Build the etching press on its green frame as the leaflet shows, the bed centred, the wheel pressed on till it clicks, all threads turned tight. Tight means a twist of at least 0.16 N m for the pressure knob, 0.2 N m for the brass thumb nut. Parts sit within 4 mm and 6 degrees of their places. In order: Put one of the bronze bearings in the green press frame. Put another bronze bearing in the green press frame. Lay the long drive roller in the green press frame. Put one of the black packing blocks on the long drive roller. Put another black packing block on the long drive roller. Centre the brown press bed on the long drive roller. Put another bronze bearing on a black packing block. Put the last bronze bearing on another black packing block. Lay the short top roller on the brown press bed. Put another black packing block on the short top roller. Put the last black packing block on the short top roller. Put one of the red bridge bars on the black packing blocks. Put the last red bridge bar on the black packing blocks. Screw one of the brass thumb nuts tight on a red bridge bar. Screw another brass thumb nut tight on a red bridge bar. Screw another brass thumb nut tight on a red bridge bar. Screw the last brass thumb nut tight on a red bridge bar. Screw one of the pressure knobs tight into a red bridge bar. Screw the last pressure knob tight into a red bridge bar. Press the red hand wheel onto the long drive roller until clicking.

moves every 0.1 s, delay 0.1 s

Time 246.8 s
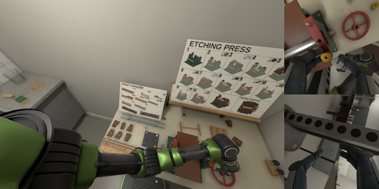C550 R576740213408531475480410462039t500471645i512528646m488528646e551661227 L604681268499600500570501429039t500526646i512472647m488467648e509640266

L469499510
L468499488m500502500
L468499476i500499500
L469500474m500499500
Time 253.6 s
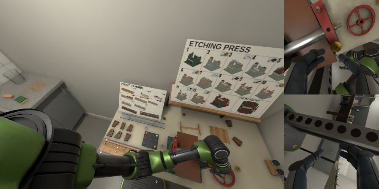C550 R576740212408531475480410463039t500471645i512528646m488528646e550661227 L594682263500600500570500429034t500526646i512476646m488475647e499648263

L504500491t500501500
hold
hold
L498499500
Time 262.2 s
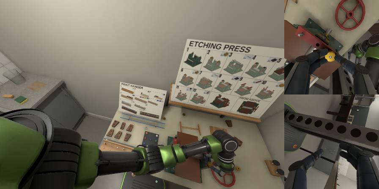C550 R575740212408531475480409463039t500471645i512528646m488528646e550661227 L599682267500600500532500405014t500515643i512483646m488484645e510639267

L499498499500517500500
L499498499500522499500
L499498499500524499500
L499498499499523499500
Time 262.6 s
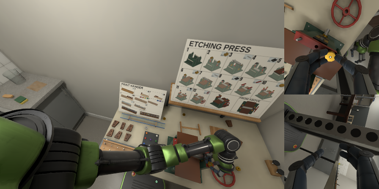C550 R575740212408531475480409463039t500471645i512528646m488528646e550661227 L599682267500600500514500401014t500515643i512483646m488484645e512637267

L499498499499517500500
hold
hold
L500498499
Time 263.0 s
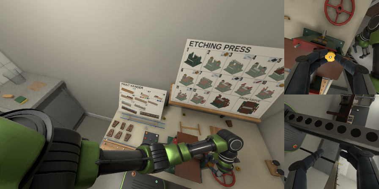C550 R575740212408531475480409463039t500471645i512528646m488528646e550661227 L599682267500600500497500400014t500515643i512483646m488484645e515634268

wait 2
L500498499500501500500t500485493i500514495m500512495
Lt500499500i500501500m500501500
Lt500501500i500499500m500499500
Lt500502500i500498500m500498500
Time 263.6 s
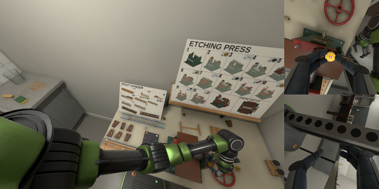C550 R575740212408531475480409463039t500471645i512528646m488528646e550661227 L599682267499600500496500400018t500517644i512482646m488483646e515634268

L500497499t500503500i500497500m500497500
L500496499500498499500t500505500i500495500m500495500
L499497499500492500500t500506501m500494500
L498499499500485500500t500505501m500495500
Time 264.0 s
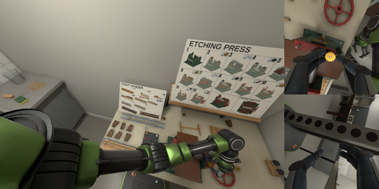C550 R575740212408531475480409463039t500471645i512528646m488528646e550661227 L599681267500600500497500400027t500521644i512478646m488478646e515633268

L498500500500475500500m500498500
L499500500500467500500i500499500
L498500500500462500500t500501500
L499499499500460500500
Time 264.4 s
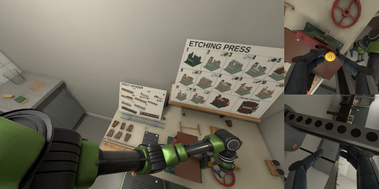C550 R575740212408531475480409463039t500471645i512528646m488528646e550661227 L599681267500600500525500403033t500525645i512475646m488475646e512637268

L499499499501459500500
L499499499501459499500
L499500499501459499500
L499500499500459499500
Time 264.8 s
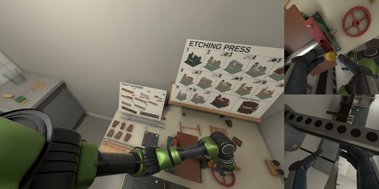C550 R575740212408531475480409463039t500471645i512528646m488528646e550661227 L599681267499600500565500424034t500526645i512475646m488475646e506642266

L499501499500461499500
L499501500500465499500
L500501500500476499500
L499500499500487500500
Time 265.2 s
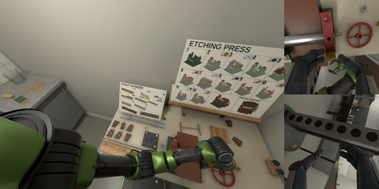C550 R575740212408531475480409463039t500471645i512528646m488528646e550661227 L600682268500600500591500458034t500526645i512475646m488475646e501646263

hold
hold
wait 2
Lt500493500i500508500m500508500
L499500500500501500500t500498500i500502500m500502500
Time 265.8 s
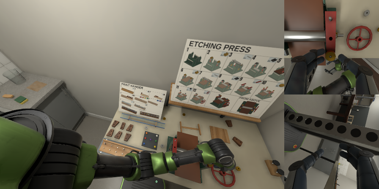C550 R575740212408531475480409463039t500471645i512528646m488528646e550661227 L599682267500600499594500465034t500526645i512475646m488475646e500647262

L499500500500502500500t500487496i500510497m500510497
Lt500496500i500505500m500504500
L499499499500502500500t500498501i500499501m500503501
L498499499501503500500t500496499i500504499m500502500
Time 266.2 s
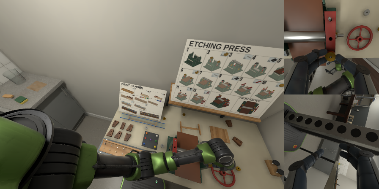C550 R575740212408531475480409463039t500471645i512528646m488528646e550661227 L600682268500600499593500464019t500518644i512481646m488482645e500646262

L498499499500508500500t500483492i500515494m500512495
L499500499500514500500t500473484i500524489m500521490
L499499499500522499500t500472484i500525489m500521490
L498498499500529499500t500472485i500526489m500522491
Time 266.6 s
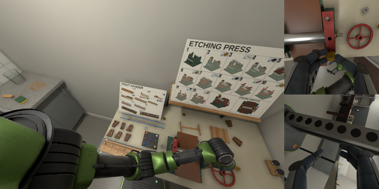C550 R575740212408531475480409463039t500471645i512528646m488528646e550661227 L599682268499600500590500457016t500516643i512482646m488484645e500646263

L498498499500532499500t500473486
L498498499500531500500m500521491
L499498500499522500500m500520491
hold
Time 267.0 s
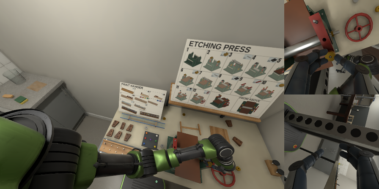C550 R575740212408531475480409463039t500471645i512528646m488528646e550661227 L599682267500600500572500430014t500515643i512482646m488486645e503644265

hold
L499498500500502499500
hold
hold
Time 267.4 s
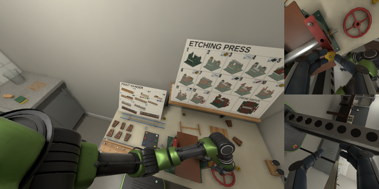C550 R575740212408531475480410463039t500471645i512528646m488528646e550661227 L599682267499600500564500423014t500515643i512482646m488486645e505643266

hold
L499498500500505500500
L499498500500510500500
L499498500500518500500
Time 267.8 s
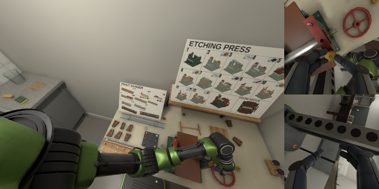C550 R575740212408531475480409463039t500471645i512528646m488528646e550661227 L599682267500600500563500422014t500515643i512482646m488486645e504643265

L499498500500523500500
L499498500500525499500
L500498500500524499500
L500498500500517499500
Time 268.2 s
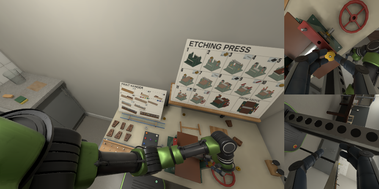C550 R575740212408531475480410463039t500471645i512528646m488528646e550661227 L599682267500600500543500410014t500515643i512482646m488486645e507641267

Li500527487
hold
Li500528487m500517492
hold
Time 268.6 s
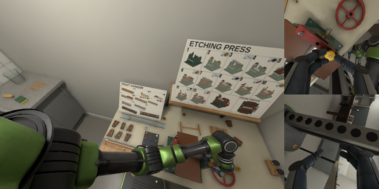C550 R576740212408531475480410463039t500471645i512528646m488528646e551661227 L599682267500600500533500405014t500515643i512481646m488487644e510639267

hold
L501499501500505500500
L501499501500511500500
L501499501500518500500
L502499501499522500500
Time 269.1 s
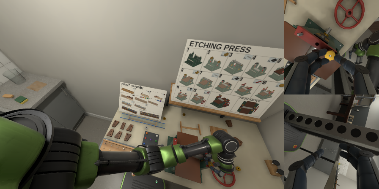C550 R576740212408531475480410462039t500471645i512528646m488528646e551661227 L599682267500600500526500404013t500514643i512480646m488488644e511639267

L503498501499524500500t500475486i500530486m500514493
L503498501499523499500
L503498500500517499500
L504498500m500510495
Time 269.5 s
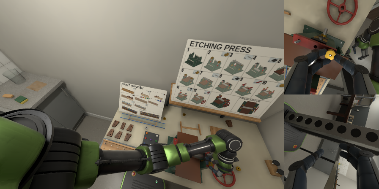C550 R576740212408531475480410463039t500471645i512528646m488528646e551661227 L599682267499600500502500400011t500514643i512480646m488492643e515635268

hold
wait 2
Lt500481491i500524490m500506497
L505497500499502500500t500493497i500509497m500502499
L504489500t500501500i500499500m500499500
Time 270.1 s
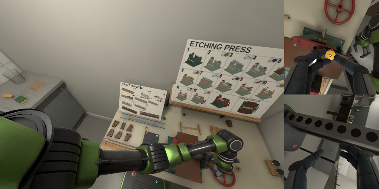C550 R576740212408531475480410463039t500471645i512528646m488528646e551661227 L599682267500600500497500400011t500514643i512480646m488492643e515634268

L504480502500500499500t500502500i500498500m500498500
L503474509501498497500t500503500i500498500m500497499
L501476519501497494500t500504500i500497500m500496499
L497487537502496490500t500510501i500494500m500486501
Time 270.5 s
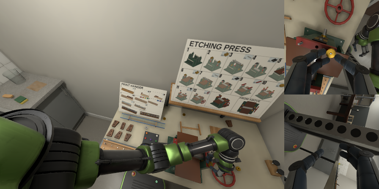C550 R576740212408531475480409463039t500471645i512528646m488528646e551661227 L599678268500600500497500400016t500516643i512477646m488489644e515634268

L492499554502496487500t500510502i500496500m500486503
L492510569504500485500t500508502m500488503
L494518576505506486500
L497526577509515490500t500502501
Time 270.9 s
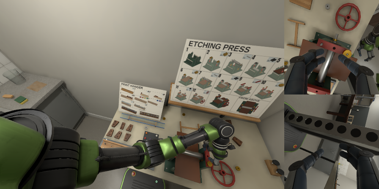C550 R575740213408531475480409463039t500471645i512528646m488528646e550661227 L598676283513599502500502400035t500526645i512473646m488476646e509637274

L500530575512524494500m500498500
L501531568514533498500t500501500
L498530560516539502500
L493525549516542504500
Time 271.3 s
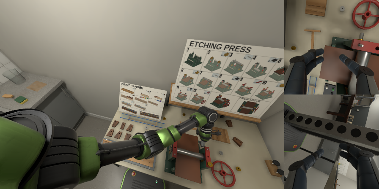C550 R576740212408531475480409463039t500471645i512528646m488528646e550661227 L598686308523597509479514403039t500528645i512472646m488473647e511633283

L488521541516543506500
L484517533515544507500
L481514528515544509500
L479513524514544510500
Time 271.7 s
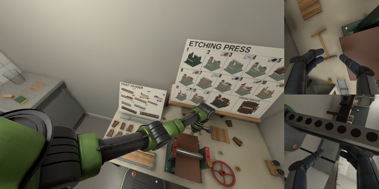C550 R575740212408531475480409463039t500471645i512528646m488528646e550661227 L596694324524596514436526428040t500529645i512472646m488472646e517623289

L478511522513544511500
L477512521512544511500
L476512521511544512500
L476513521510544513500
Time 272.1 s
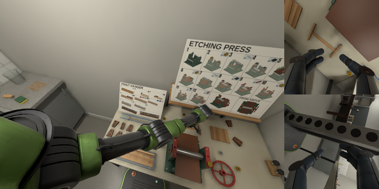C550 R575740212408531475480409463039t500471645i512528646m488528646e550661227 L589698332521596517408525471040t500529645i512472646m488472646e518622289

L477513522509544513500
L476514521507544514500
L476514522507544513500
L474514521506545513500
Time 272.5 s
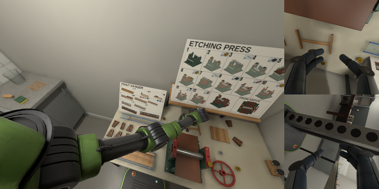C550 R575740212408531475480409463039t500471645i512528646m488528646e550661227 L582703339516597516403512521040t500529645i512472646m488472646e515627288

L473513521506545512500
L471512520505545511500
L470512519505545510500
L469512519504545510500
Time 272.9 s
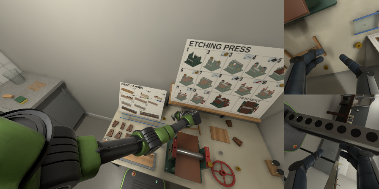C550 R575740212408531475480409463039t500471645i512528646m488528646e550661227 L574707347510598515425497566040t500529645i512472646m488472646e506636286

L468512520503545510500
L469511522502545509500
L469511523501545509500
L471510524500544508500
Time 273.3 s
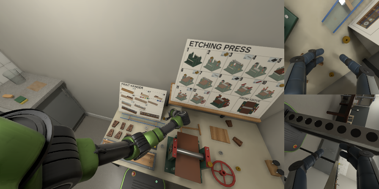C550 R575740212408531475480409463039t500471645i512528646m488528646e550661227 L564712353507599514468489594040t500529645i512472646m488472646e494646283

L473510523500541507500
L479511520500532506500
L484512514500523504500
L491508508500513502500
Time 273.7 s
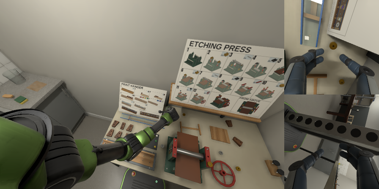C550 R576740212408531475480409463039t500471645i512528646m488528646e551661227 L556715361503599511515489598040t500529645i512472646m488472646e485650283

hold
hold
hold
hold
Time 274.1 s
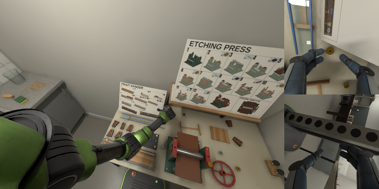C550 R576740212408531475480409463039t500471645i512528646m488528646e550661227 L554718363503599510526489596040t500529645i512472646m488472646e483650284

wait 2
L499507499498500500500
L499513499
L499511500500499500500
L500504501504498499500
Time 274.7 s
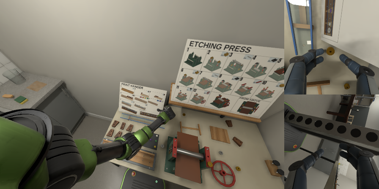C550 R576740212408531475480409463039t500471645i512528646m488528646e551661227 L554719363503600509526491596040t500529645i512472646m488472646e484650285

L500499499505499499500
L499500497
L498504498497501501500
L498509499491501502500
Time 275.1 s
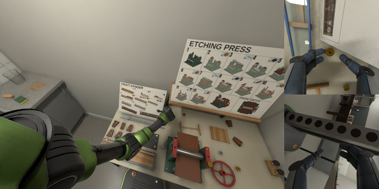C550 R576740212408531475480409463039t500471645i512528646m488528646e550661227 L554721363503599513525487596040t500529645i512472646m488472646e483650284

L499513502489501503500
L500515502490501502500
L499512501
L498506499496500501500
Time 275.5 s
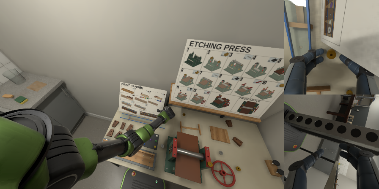C550 R576740212408531475480409463039t500471645i512528646m488528646e551661227 L554725363501600503526497596040t500529645i512472646m488472646e487647288

hold
hold
L499499499
hold
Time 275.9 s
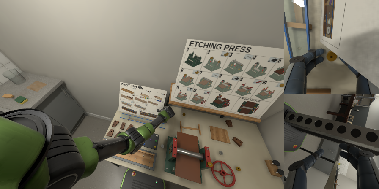C550 R576740212408531475480409463039t500471645i512528646m488528646e550661227 L554726363500600499526501596040t500529645i512472646m488472646e488646290

Lt500492500i500508500m500508500
L499499500501501500500t500488500i500512500m500512500
Lt500488500i500512500m500512500
Lt500498499i500502499m500502499
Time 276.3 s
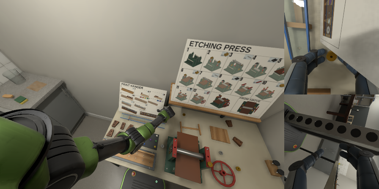C550 R576740212408531475480409463039t500471645i512528646m488528646e550661227 L554726363499600500526501596027t500522645i512478647m488478647e488646290

Lt500494497i500505498m500505498
Lt500488495i500509497m500509497
Lt500486495i500510497m500511497
Li500510497
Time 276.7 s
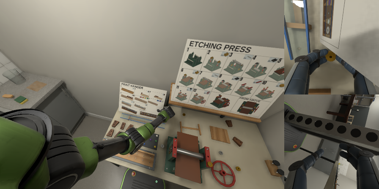C550 R576740212408531475480409463039t500471645i512528646m488528646e550661227 L554726363499600500527500596018t500518644i512483646m488482646e488646290

L499495498500499499500m500511496
L500487496501499499500m500512496
L501479486505498498500
L504474472510497497500
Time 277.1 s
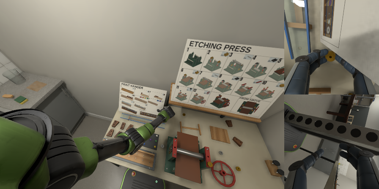C550 R576740212408531475480409463039t500471645i512528646m488528646e550661227 L554725363500600500526500596017t500517644i512483646m488482646e487646289

L508471459515496496500
L513469450517494496500
L521465450513492496500
L529460455506491497500
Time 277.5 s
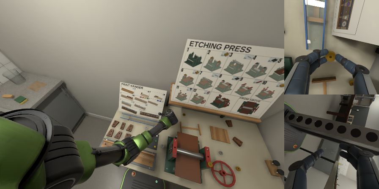C550 R576740212408531475480409463039t500471645i512528646m488528646e551661227 L556716352503599514522486596017t500517644i512483646m488482646e481653277

L537456460500489498500
L542454460495488499500
L545455455493488500500
L544457448493488500500
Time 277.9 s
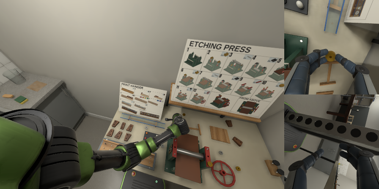C550 R576740212408531475480409463039t500471645i512528646m488528646e551661227 L567703339504598519511481598017t500517644i512483646m488482646e486653273

L542460443494488500500
L541461441494488500500
L541461442494488500500
L541462442493488500500
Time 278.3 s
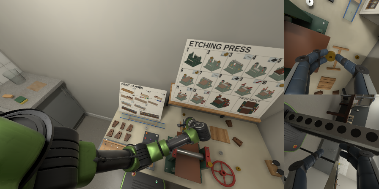C550 R575740212408531475480409463039t500471645i512528646m488528646e550661227 L581690321503599512497488599017t500517644i512483646m488482646e498646271

L540463442493489500500
L539465442493489501500
L535470446494490501500
L530478454495491501500
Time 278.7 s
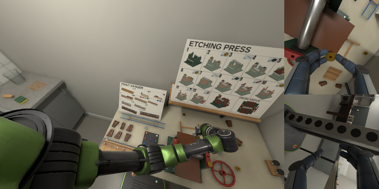C550 R575740212408531475480409463039t500471645i512528646m488528646e550661227 L595678302501600505484495599017t500517644i512483646m488482646e513636267

L521488466496493501500
L513498478
L506503488
hold
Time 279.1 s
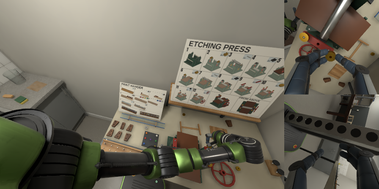C550 R575740212408531475480409463039t500471645i512528646m488528646e550661227 L603673290500600501476499597017t500517644i512483646m488482646e522627263

hold
L499500499
hold
hold
hold
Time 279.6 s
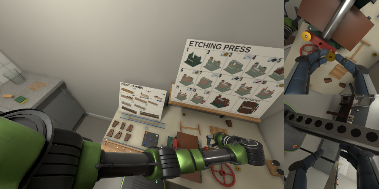C550 R575740212408531475480409463039t500471645i512528646m488528646e550661227 L604674289500600500475500597017t500517644i512483646m488482646e523626263

hold
hold
Lt500489496i500511496m500512495
hold
L498499499500499500500
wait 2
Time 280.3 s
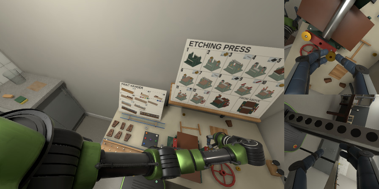C550 R575740212408531475480409463039t500471645i512528646m488528646e550661227 L604675289500600500475500597017t500517644i512484646m488483646e523626263

hold
L499504500499500499500
L499509500498499498500
L498512500498499498500
L498512500
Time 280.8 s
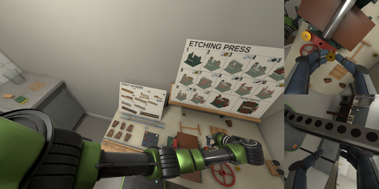C550 R575740212408531475480409463039t500471645i512528646m488528646e550661227 L604676289500600499474501597017t500517644i512484646m488483646e523626263

L498510499
L499508499
hold
hold
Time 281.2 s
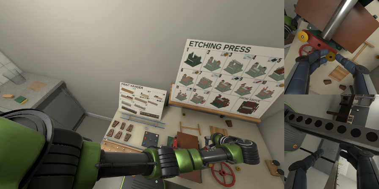C550 R575740212408531475480409463039t500471645i512528646m488528646e550661227 L604680289501600498474502596017t500517644i512484646m488483646e522627263

hold
hold
L498502499
L498505499500501500500
L498505499500506500500
